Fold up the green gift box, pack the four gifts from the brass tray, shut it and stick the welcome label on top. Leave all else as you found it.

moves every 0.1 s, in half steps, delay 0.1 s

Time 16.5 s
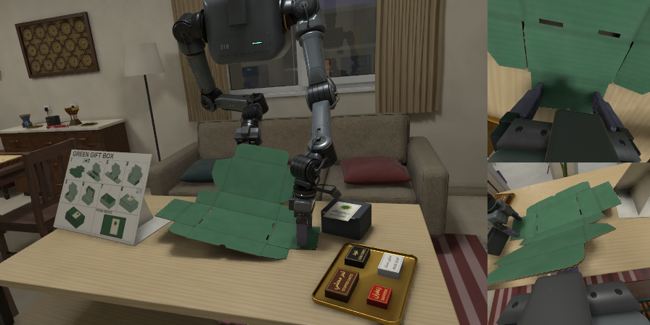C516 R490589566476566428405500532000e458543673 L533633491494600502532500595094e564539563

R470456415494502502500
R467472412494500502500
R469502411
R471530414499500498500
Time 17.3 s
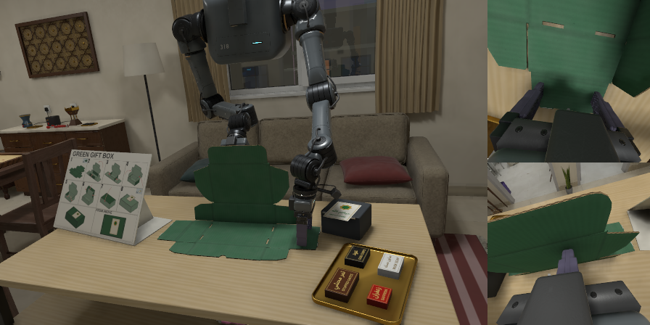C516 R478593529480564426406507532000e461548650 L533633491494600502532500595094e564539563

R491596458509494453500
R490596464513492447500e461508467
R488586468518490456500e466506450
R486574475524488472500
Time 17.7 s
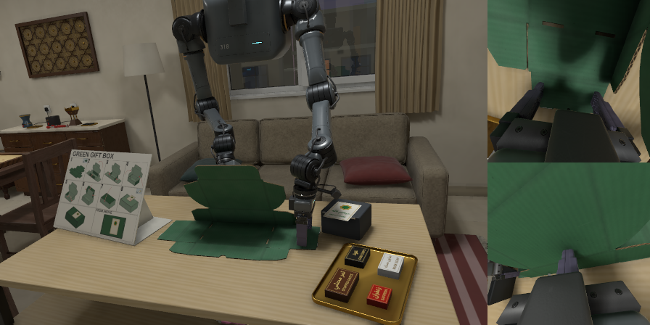C516 R476615517510573432413539530000e453549640 L533633491494600502532500595094e565540563

R494546487517490486500
R498518501
hold
hold
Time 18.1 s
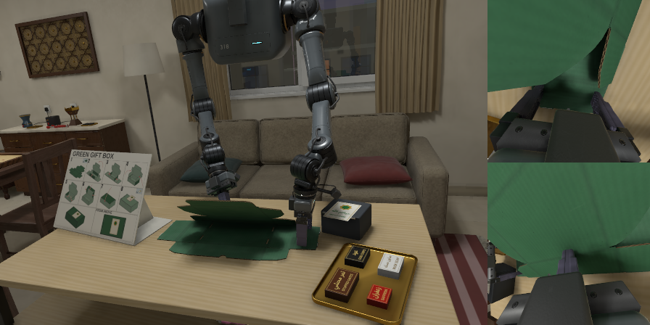C516 R475620515517576438414543529000e452549634 L533633491494600502532500595094e565539563

hold
R512488539494504502500
R523470570487508506500
R529466586478512511500
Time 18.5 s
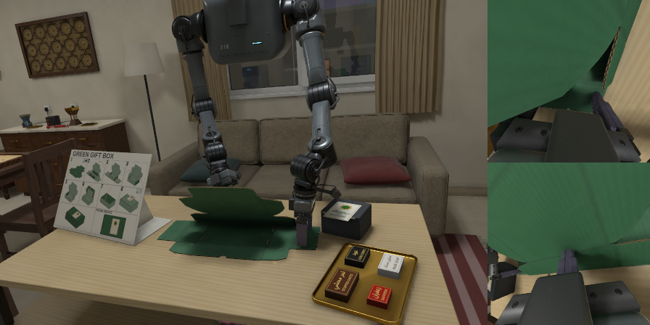C516 R477618520515574435414543529000e452549638 L533633491494600502532500595094e565540563

R527470587472514516500
R527480590478512524500
R523488591485510529500
R521498592490506532500
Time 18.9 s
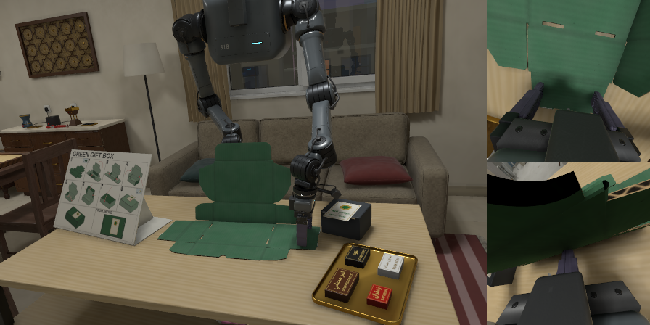C516 R483612538499564423411535530000e456547659 L533633491494600502532500595094e564539563

R513506599493504532540 L499506514501502502460
R495504602499496527540 L505470530498502501460
R475502603508488522540 L512430548493500504460
R461498599516482518540 L521420561484500503500
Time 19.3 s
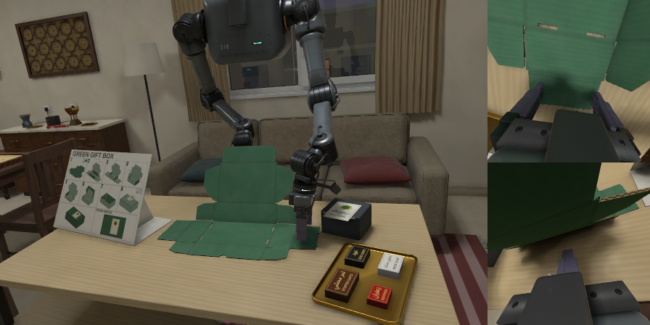C516 R483613560487560421405516528000e459543672 L534628495493600501532502595094e566542567

R455496596519478516540 L530426572480500501500
R452496598519478513540 L532430581479498503467
R451496602519478513528e414458560 L532430583476498502500
R451496602520476514500 L533428582476500502500
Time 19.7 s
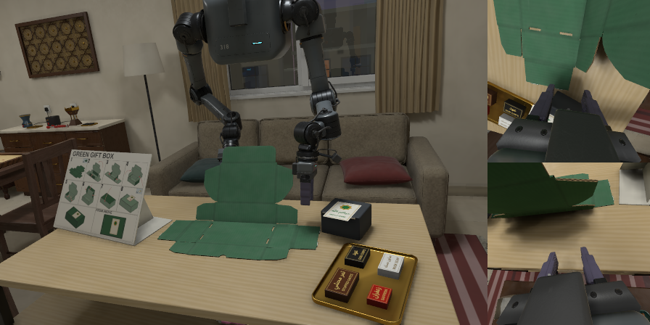C516 R473612582491569428401501513054e444536688 L540611511491598484531517593054e573549594

R449496601520476514500 L532430578477500504500
R449496601520476514500 L519454550486500502500
R451496597517478514500 L506484519494500500500
R466496558511486509500 L496496498
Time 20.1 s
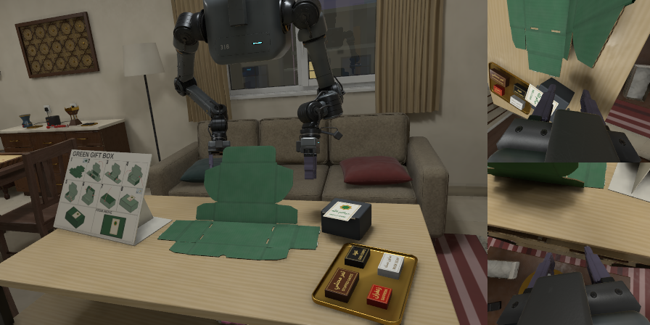C516 R462611605496579439401490493060e425524700 L545599525490595471531530590050e585546617

hold
R503502500
hold
hold
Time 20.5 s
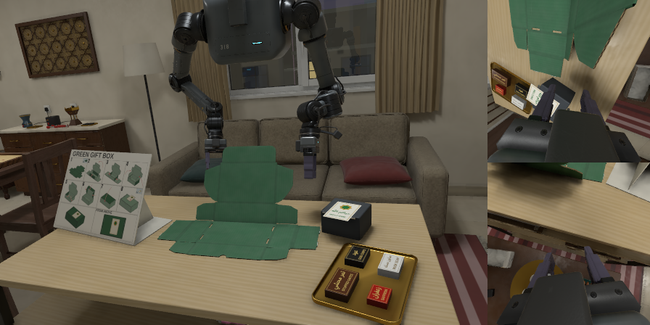C516 R459611610496581441401488489060e419519702 L545599524490595471531531590050e586545617

hold
R502496499 L500496500
R502484499e502486499 L500484500e495484504
R500468500e500468497 L500468500e497466503
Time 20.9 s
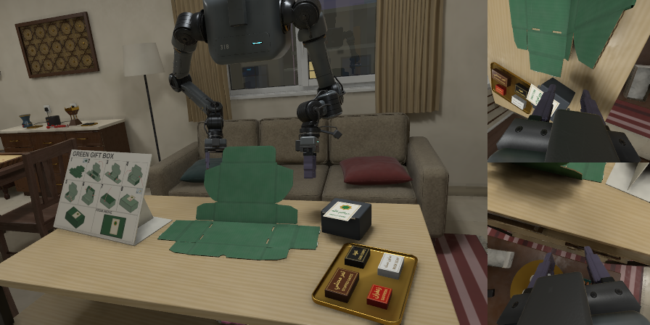C516 R459610610496581441401487489060e419519702 L545598524490595471531531590050e585545617

R500458500e500458500 L500456500e496458501
R500454500e498458501 L500452500e488462502
R498454501e498458501 L500456500e488464502
R498464501e502464499 L500466500e504460499
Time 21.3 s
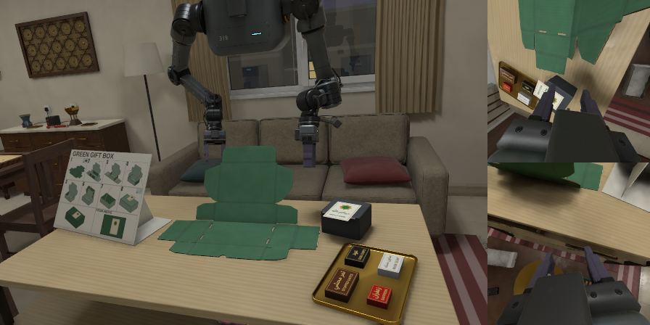C516 R459600610496581441401487489060e419510702 L545588524490595471531531590050e583538618

R500482500e505474496 L500480500e520462496
R502496499500500500500e503490497 Le516480497
hold
hold
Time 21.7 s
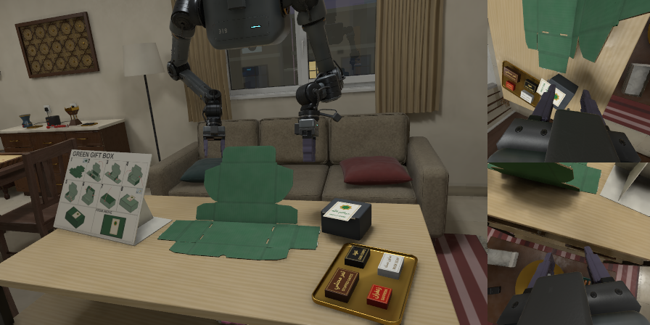C516 R459597610496581441401487489060e419504702 L545585524490595471531531590050e586531618

hold
L498502504
L489516530497496503500
L474530559494494502500
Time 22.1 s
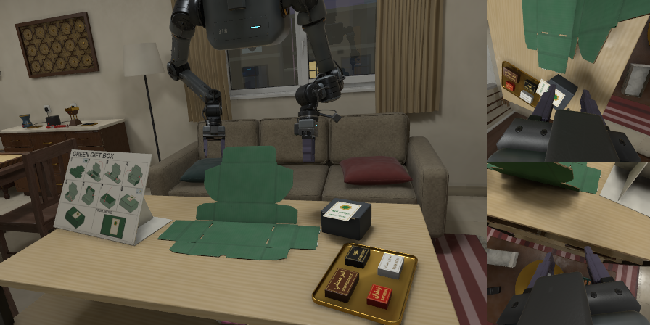C516 R459596610496581441401487489060e419504702 L544585525490595470530531590050e586531618

L449530567494496502500
L425520556
L401508545
L391504538
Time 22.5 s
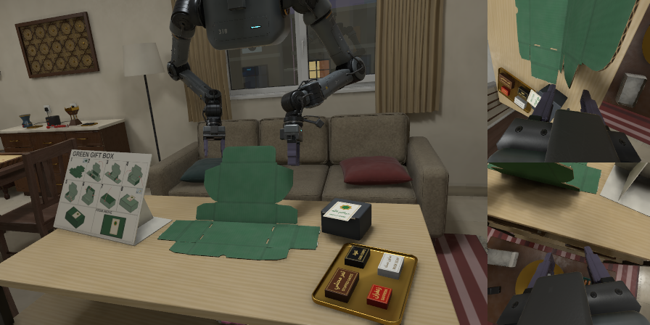C516 R459596610496581441401487489060e419504702 L531591538490594467528534590050e605523614

L386502536
L385502538
L385502538
L394502535
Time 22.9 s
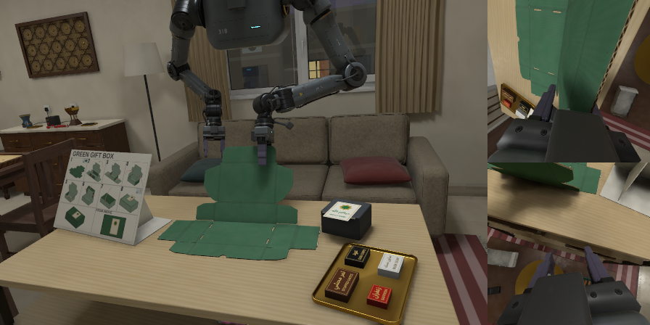C516 R459596610496581441401487489060e419504702 L506591546490594467527535590050e599526593

L434500525
L478500511
hold
hold
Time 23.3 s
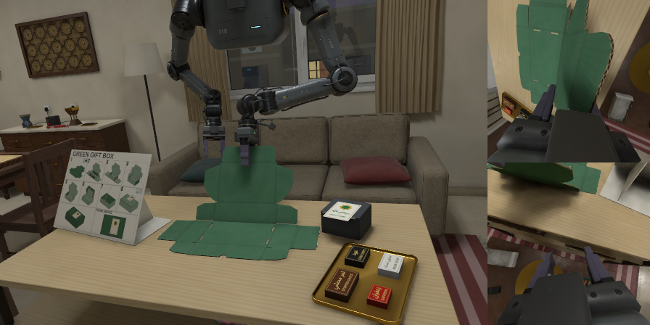C516 R459596610496581441401487489060e419504702 L494592550490594467528534590050e588529583

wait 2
L500500500500500500460
L500500500500500500460
L500500500500500500460
hold
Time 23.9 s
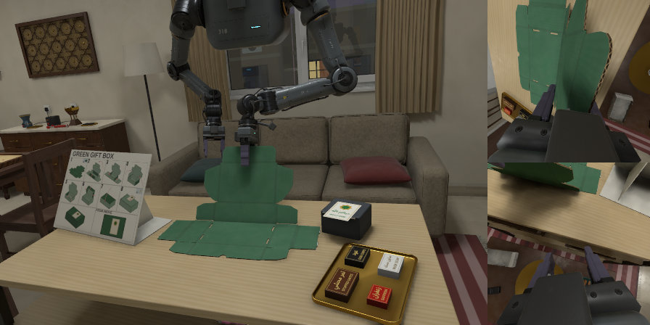C516 R459596610496581441401487489060e419504702 L494592550490594467528534590050e588529584

hold
L502500499500500500464
hold
L500500500
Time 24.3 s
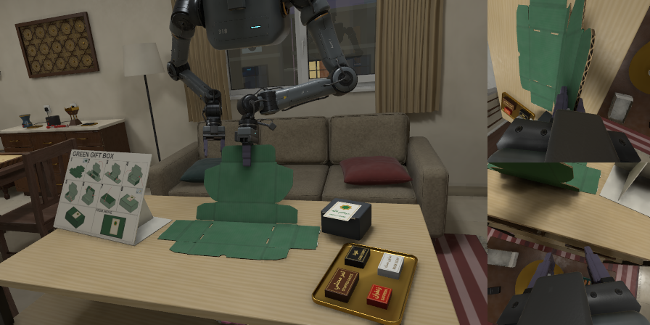C516 R459596610496581441401487489060e419504702 L494591550489594467528535590007e588529584

hold
hold
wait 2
L499486511519500494500
L503472519535498489500
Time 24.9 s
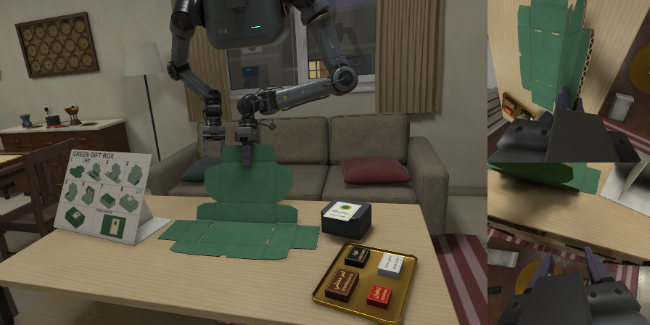C516 R459596610496581441401487489060e419504702 L494591550489594467527535590007e588529583

L498472525539486490500
L484474519535468494500
L472480519526454496500e434510512
L470486526519446497500e456504488
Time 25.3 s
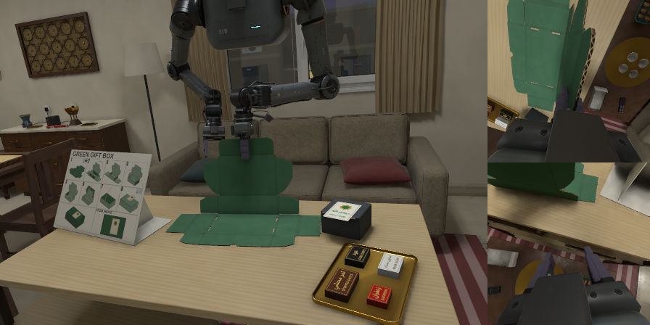C516 R459596610496581441401487489060e419504702 L493585554497600491518509598007e574535603

L472490532510446499500e477502485
L474496540504448502500e492500491
L478500545501446502500e500500487
L479500544501446502500e498500486
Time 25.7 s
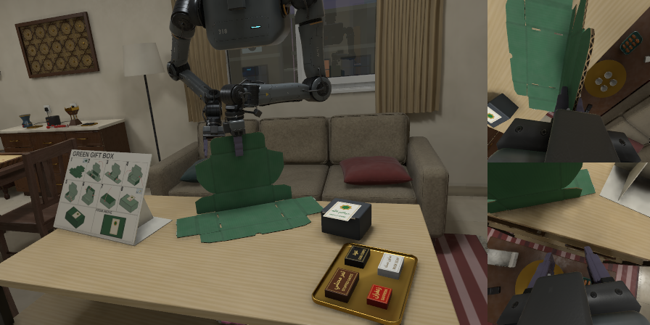C516 R459596610496581441401487489060e419504702 L487583561500600500477500597007e567535600

L478498532501446502500e491500487
L476498518501444502500e484498487
L474500501501444502500e476498487
L474500485500446500500e470500486
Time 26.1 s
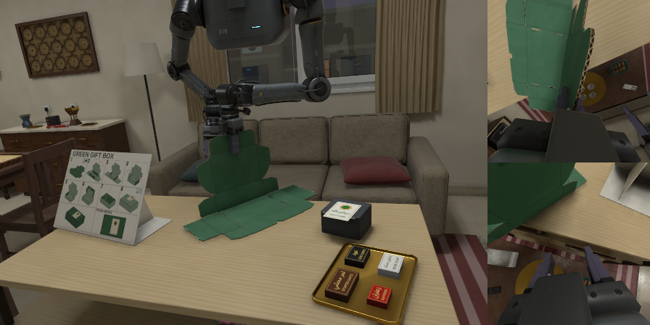C516 R459596610496581441401487489060e419504702 L482583568499600500438499579007e566535596

L475498474500446500500
L478498468500446500500
L483500465500444500500
L486500462500444500500
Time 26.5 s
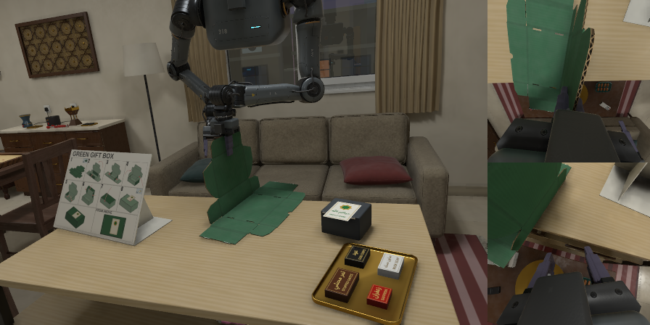C516 R459596610496581441401487489060e419505702 L477583563500600500411500546007e559535592

L490500461501446502500
L495500460500446500500
L500500460500446500500
L503498461500446500500
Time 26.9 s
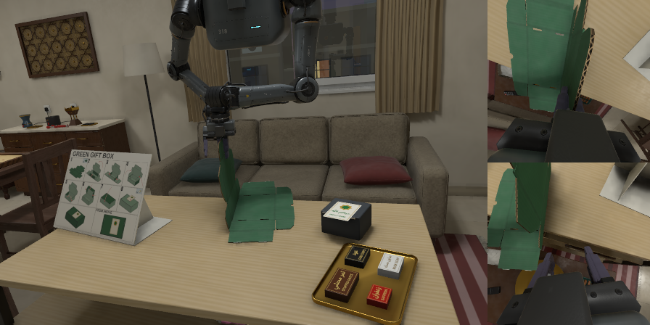C516 R459596610496581441401487489060e419504702 L474583555500600500400500504007e553534589

L507500462500444500500
L510500463500444500500
L516500463500446500500
L518500466500446500500
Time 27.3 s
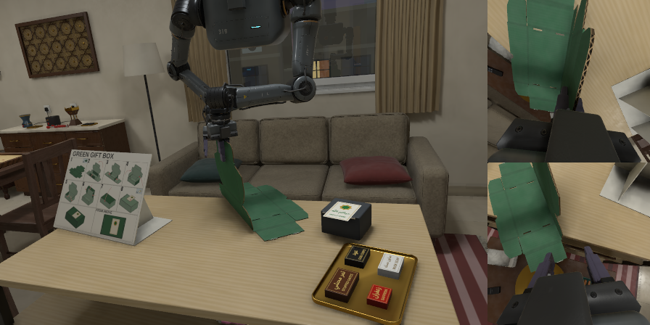C516 R459596610496581441401487489060e419504702 L476583546500600500408500462007e550532585

L524500469500446500500
L527498469500446500500
L532500473500444500500
L535500476500444500500e517500496
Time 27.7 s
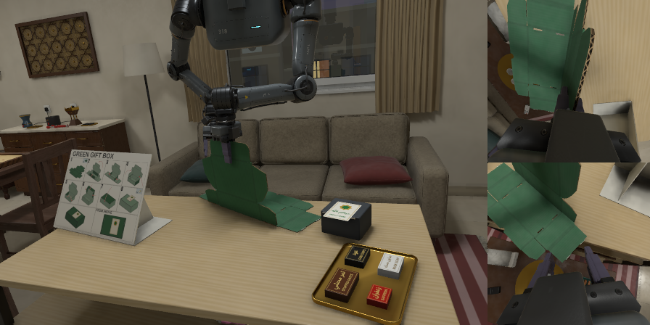C516 R459596610496581441401487489060e419504702 L481583539500600500432500427007e550532582

L531502481500450500500e516502500
L525506486500460500500e511502504
L516506491500474500500e507504505
L506504498
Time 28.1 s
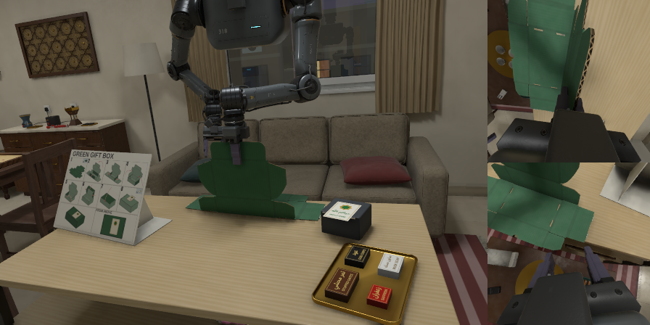C516 R459596610496581441401487489060e419504702 L488584534500600500464500407007e553532581

hold
hold
R502500499498498501528 L500500500500500503540
R510506497497492508500 L500500500500500500540
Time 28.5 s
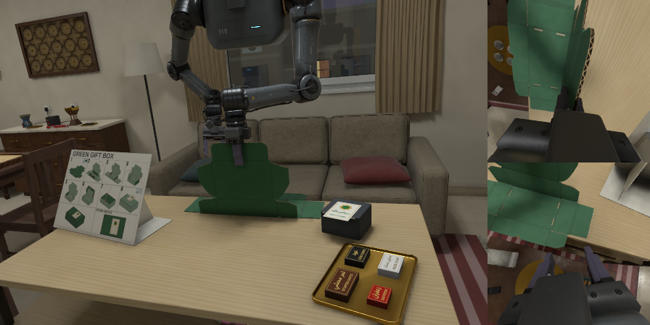C516 R459596610496581441401487489060e419504702 L488584534500600500468500405007e554532581

R519514492493486514500 L498500501500500500540
R525518489490482516500 L500500500500500503540
R523518491490480516500 L509500498500500503540
R523516491490480516500 L545498482500500500534
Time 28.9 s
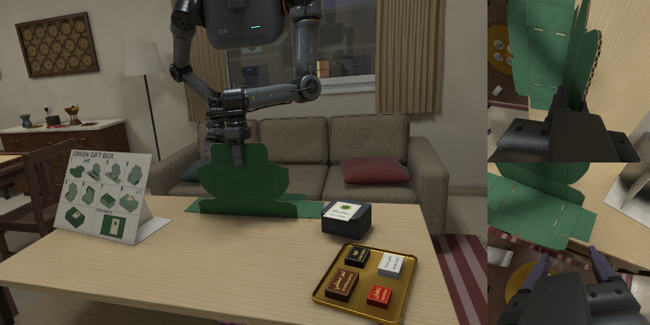C516 R463599608495577437404478481082e422507701 L489584534499600500469500405026e554532582

R524516488490482516500 L587496463
R527518488491482518500 L607496453
R525518492491482518500 L607498456
R522516492490482516500 L601498458
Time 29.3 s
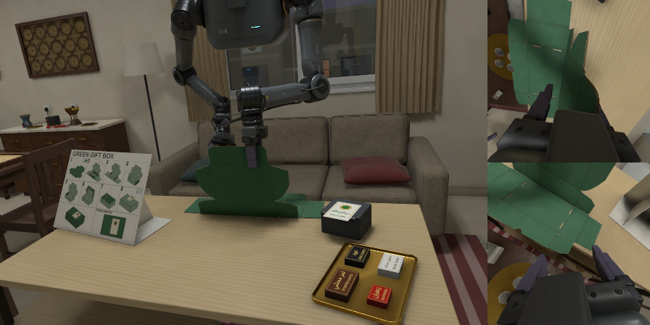C516 R468603606495572431412464469088e427512698 L505584527499600500469500405060e563533583

R523516491492480515500 L598498458496500498460
R523516491492482515500 L591502462484502493460
R523516491490482516500 L582506470466504487460
R523516493491482518500 L576512478448506479500
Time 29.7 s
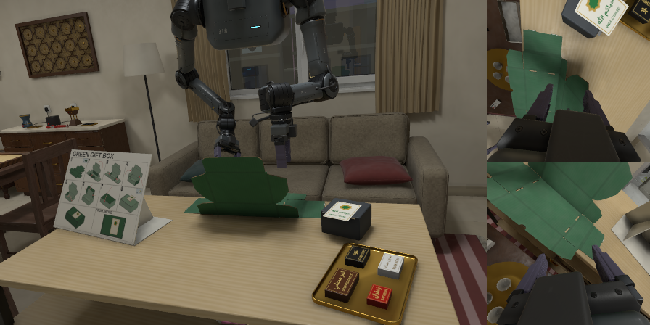C516 R473606604497566425422451460088e430515694 L526583518501600495468495405060e572533587

R523516493493482516500 L569516483435508474460
R522516492492482515500 L558516485438514477461e523496625
R523518493490480516500 L540518485447524484500e538486607
R526518491490480516500 L523524481461538491500e559478573
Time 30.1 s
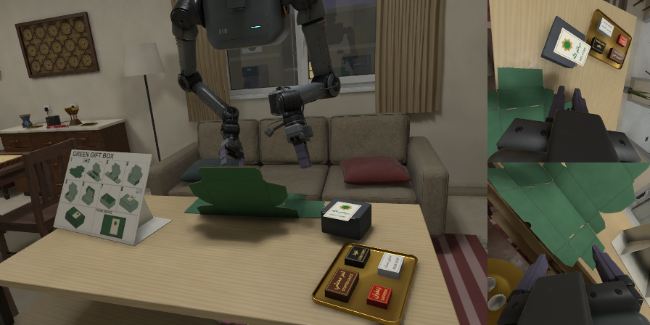C516 R479611602500560420438437453088e433520689 L543587513515585449455460420003e582532613

R527516488490482516500 L507530481476550497500e575472536
R525516489492484515500 L491538484493560501500e597464488
R522516492492484515500 L481544487505568503500e608460445
R523514491492482515500 L478548490514572504500e592462417
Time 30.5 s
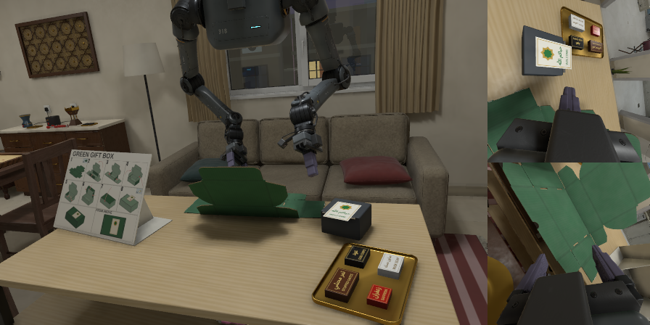C516 R485614600504554416453427451088e437523684 L544594509494577436428452450000e601525612

R523516491492482515500 L478552493518576503500e556470405
R522518492491482518500 L478554493523578502500e524480396
R523518491491482518500 L478552495524578503500
R523516491492482515500 L480550496524578503500
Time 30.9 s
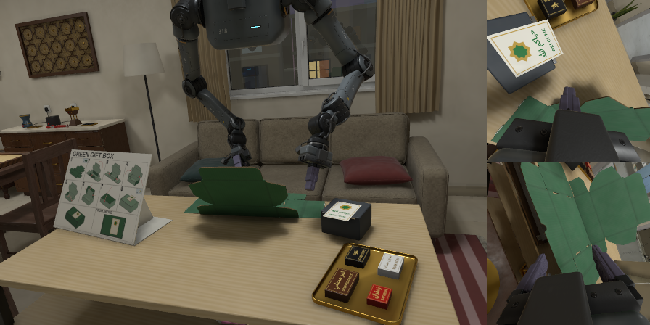C516 R489618598509550414468419450088e439526680 L540604507466583456412455485000e608521596

R525516492492482515500 L485550497523578502500
R519514494493486514500 L489534496518558503500
R509506498497492505500 L496512498511526501500
L498504504504508499500
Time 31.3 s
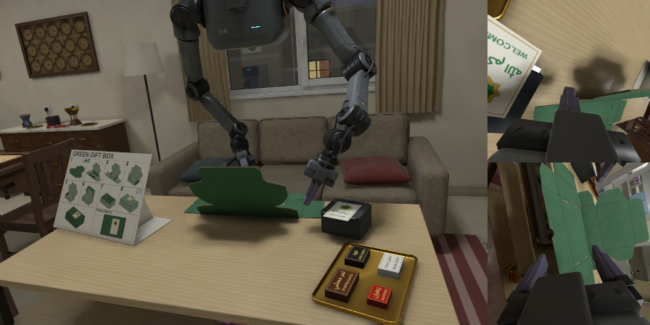C516 R494621596514545412484413453088e443529675 L537613505449586491416453526000e600519571

R498500504
hold
hold
R492514478
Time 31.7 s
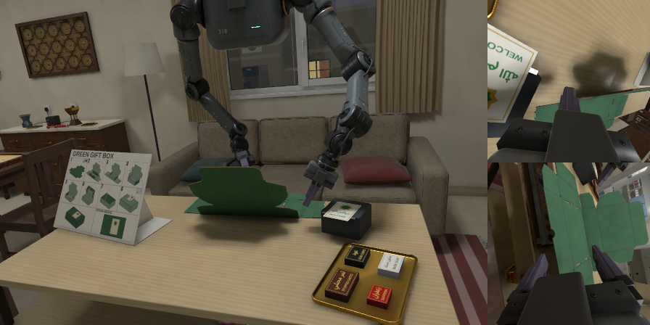C516 R495621596515545412484413452088e442529675 L537614506449586495416453528000e599519569

R485528458
R483532446500498500500
R484532450
R481532453500498500500
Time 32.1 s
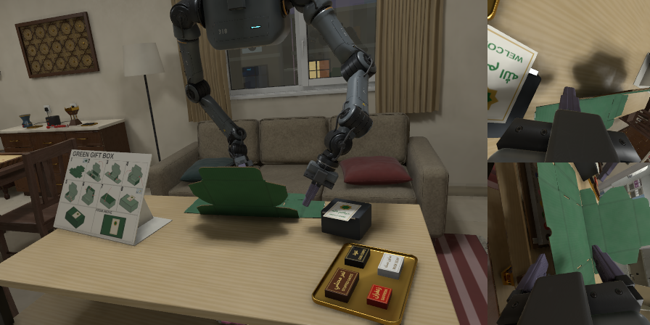C516 R492626589516545412485413453088e443531669 L537614506450586495416453528000e599519569

R482530455500498500500
R491518471
R498506491
hold
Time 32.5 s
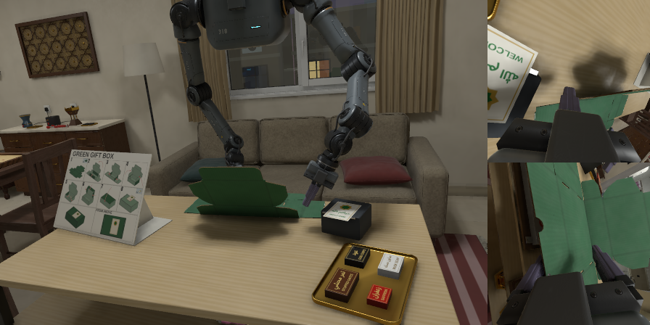C516 R489632579517545412485413453088e446533660 L537614505450586495416453528000e599519569

R498500501500500500460
R500500500500500500460 L500500500
R500500500500500500460
hold
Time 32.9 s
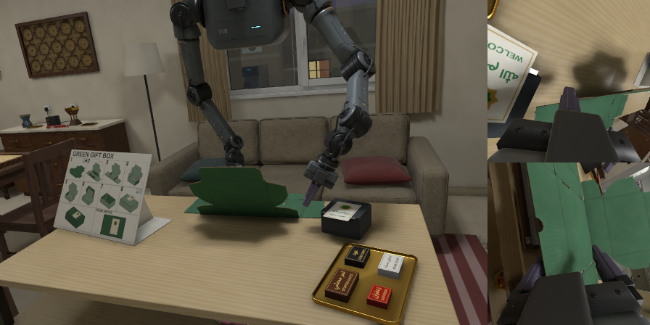C516 R489632580517545412485413452088e446533660 L537614506450586495416453528000e599519569

hold
R500500500500500500460
R500500500500500500460
R500500500500500500460
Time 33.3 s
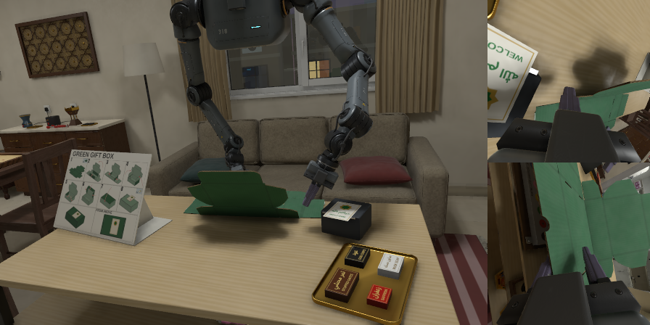C516 R489632580517545412485413452048e446533660 L537614506450586495416453528000e599519569

R500500500500500500460
R500500500500500500460
hold
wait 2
R500500500500500500462
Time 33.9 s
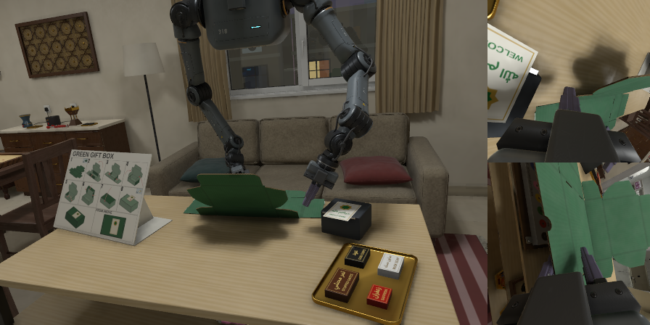C516 R489632580517545412485413452039e446533660 L537614506450586495416453528000e599519569

hold
hold
hold
hold
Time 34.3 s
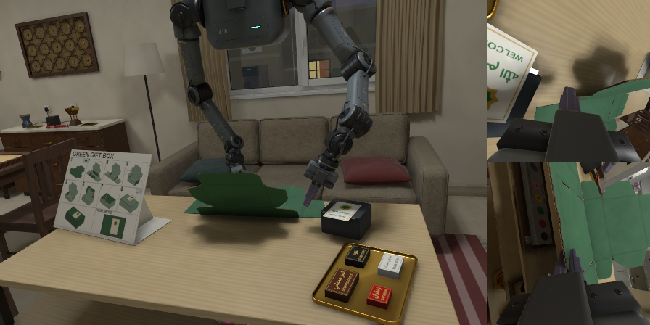C516 R489632580517545412486413453008e446533660 L537614506450586495416453528000e599519569

R498500494525500492500 L487512498500500503500
R495498488550502484500 L476524497502500506500
R494494487555500482500 L471526496502500506500
R497494487555500482500 L479522497501500504500
